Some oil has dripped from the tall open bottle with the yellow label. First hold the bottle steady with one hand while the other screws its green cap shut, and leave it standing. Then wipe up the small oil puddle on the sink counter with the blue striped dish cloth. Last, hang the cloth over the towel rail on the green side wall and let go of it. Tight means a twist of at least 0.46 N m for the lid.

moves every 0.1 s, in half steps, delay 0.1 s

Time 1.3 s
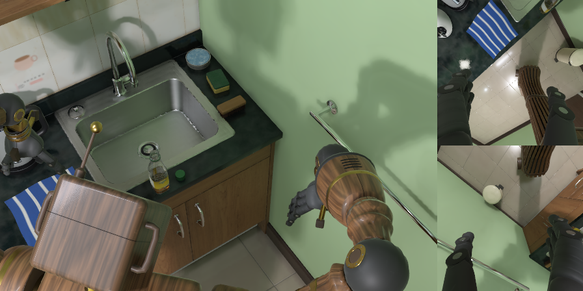C553 R557811428500600500402500522126t500425645i523574647m500574647r477574647e560718349 L376811468500600500598500478126t500576645i523426647m500426647r477426647e340718398

hold
Li500498499r500498499
Li500490495r500490495
Li500486493r500486493
Li500480489r500480489
Li500484491r500484491
Li500487491r500487491
Li500491492r500491492
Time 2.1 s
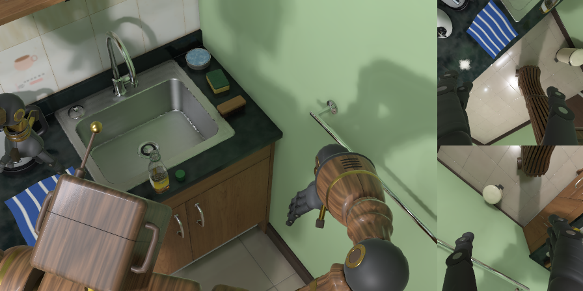C553 R557811428500600500402500522126t500425645i523574647m500574647r477574647e560718349 L376811468500600500598500478126t500576645i523407637m500426647r477407637e340718398

hold
Rt500501500i500499500m500499500r500499500 Lt500499500m500501500
R498504506504500506500t500509500i500495500m500495500r500495500 L505504504500494494500t500491500m500509500
R495510517507502514500t500505500 L511514511501486487500t500488500m500512500
R492520531513504527500t500504500i500496500m500496500r500496500 L520526519499474476500t500489500m500511500
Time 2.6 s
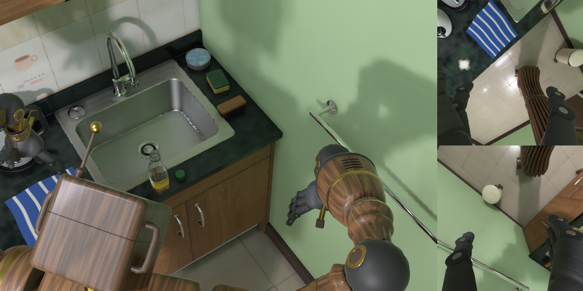C553 R556812428498600501402498522126t500427645i523572647m500572647r477572647e561718349 L377812468502600500598498480126t500574645i523398629m500428647r477398629e340718398

R490530546520506541500t500502500i500496500m500496500r500496500 L529536529498460462500t500491499m500511499
R492534553526510547500t500503500i500496500m500496500r500496500 L530540538496450457500t500492500m500511500
R495532556530514549500 L529540540492446456500t500493500m500511500
R500530554531518547500t500501500i500501500m500501500r500501500 L526538536490446455500t500494500m500512500
R506528550531520547500t500506502i500497501m500497501r500497501 L522534537490444455500t500493500m500512500
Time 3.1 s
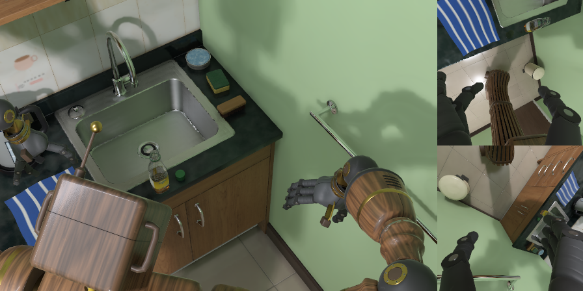C553 R553819441463590523413458525114t500433646i523565647m500565647r477565647e578736347 L385821477534594503592466519095t500559645i523398629m500447647r477398629e327732405

R508528544530522544500t500501499i500499499m500499499r500499499 L517532537487444456500t500493499m500512500
R511526541529524542500t500507501i500496500m500496500r500496500 L513530538485446457500t500492499m500511500
R514526540529528542500t500515502i500492501m500492501r500492501 L509528536481446456500t500491500m500505500
R516528536527530541500t500498499i500501500m500501500r500501500 L507526535481446456500t500491500m500505500
R514528529526530538500 L504522532481448456500t500491500
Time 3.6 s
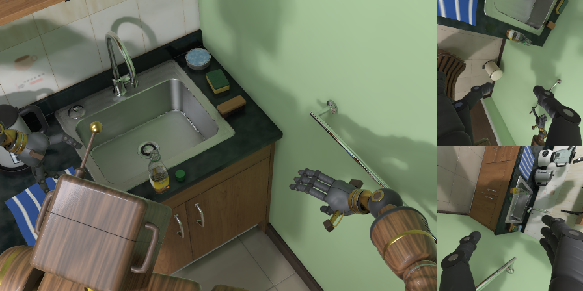C553 R556826455440558555445420524105t500439647i523561647m500561647r477561647e591766341 L390830487565574518548441565070t500550645i523398629m500462647r477398629e314753407

R511524526524532538500 L501520530479448455500t500491500
R505518519521528534500e500592474 L498516525480454459500t500500499m500502500
R501514513516522526500e497546486 L498510521484464470500t500494499i500501501m500514497r500501501
R500516511510520519500 L497508518487472473500t500496500i500499500m500501500r500499500
R498514510509520521500 L498508516487472473500t500493500i500500501m500507499r500500501
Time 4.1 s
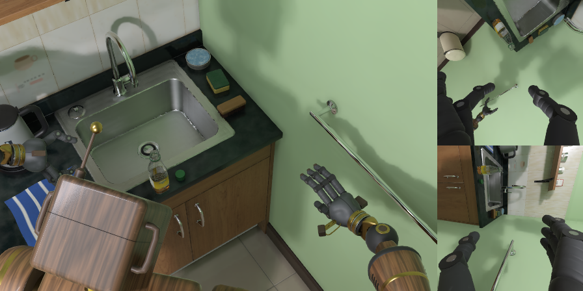C553 R558832461444525579479403515111t500435645i523563647m500563647r477563647e593793333 L390834496576551539491448585057t500542645i523398629m500467646r477398629e306773403

R494514509511524526500 L499508519482464465500t500497500m500493501
R490514509513530533500 L499508519477456454500i500501501r500501501
R486514507510532534500 L497506518476454452500
R482512508506530533500 L495504517474456451500
R479512509504528534500 L496504516473458448500
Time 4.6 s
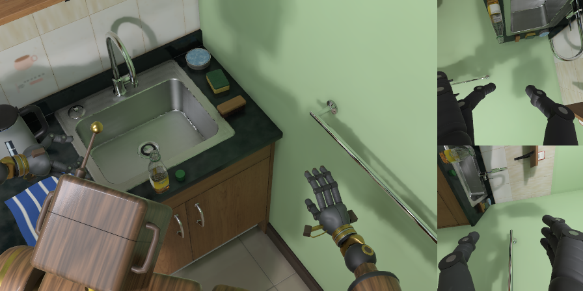C553 R557835464462504593509401508111t500435645i523563647m500563647r477563647e587818327 L390836501574532559446477581053t500537645i523397629m500466646r477397629e303790398

R477512510499526534500 L497504514473458448500
R476512512495522533500 L497502512473458448500
R473514513494520532500 L499500508471460448500
R470518516492516531500 L500500504470462447500
R467520519488510530500 L499502504470464447500
